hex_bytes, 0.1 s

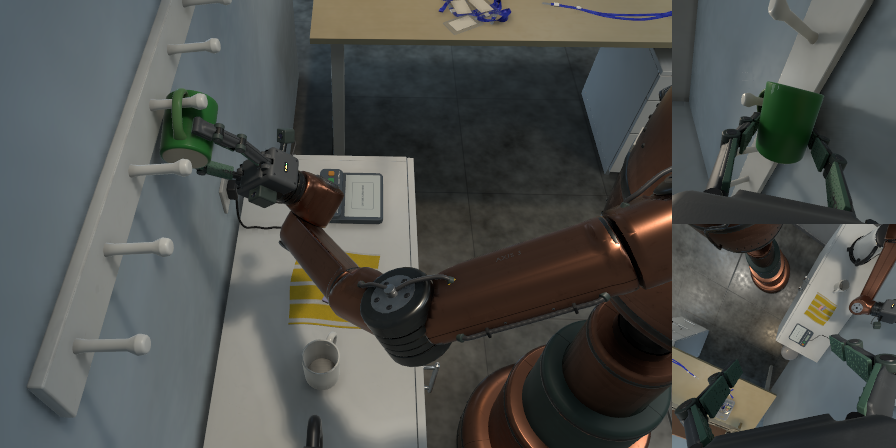R 241 455 895, 0 100 0, -73 0 -68, 138. L -234 666 639, -71 -70 -11, -70 69 18, 78. Camera 2076, -1 81 59, 100 2 0

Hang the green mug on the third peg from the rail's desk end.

8008008008008008000008008008008008008004A4
